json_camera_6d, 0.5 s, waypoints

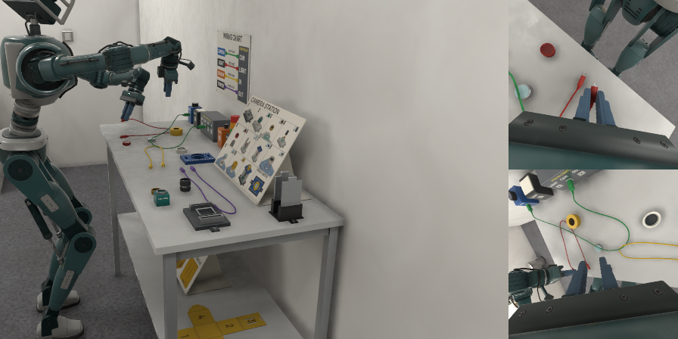R -360 -323 1938, -20 72 67, 34 69 -64, 24. L -586 -235 2125, -34 94 -10, -78 -22 58, 12. Base. Camera 572, 4 -95 -32
{"right": {"position": [-0.360, -0.323, 1.938], "rotation": [0.918, -0.100, 0.384, 0.343, 0.688, -0.640], "gripper": 0.024}, "left": {"position": [-0.586, -0.235, 2.125], "rotation": [-0.523, -0.270, -0.808, -0.783, -0.222, 0.581], "gripper": 0.012}, "base": [0.000, 0.000, 0.000]}

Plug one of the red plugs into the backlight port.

{"right": {"position": [-0.360, -0.322, 1.938], "rotation": [0.918, -0.100, 0.384, 0.343, 0.688, -0.640], "gripper": 0.024}, "left": {"position": [-0.530, -0.291, 2.142], "rotation": [-0.059, -0.198, -0.978, -0.996, -0.058, 0.072], "gripper": 0.000}, "base": [0.000, 0.000, 0.000]}
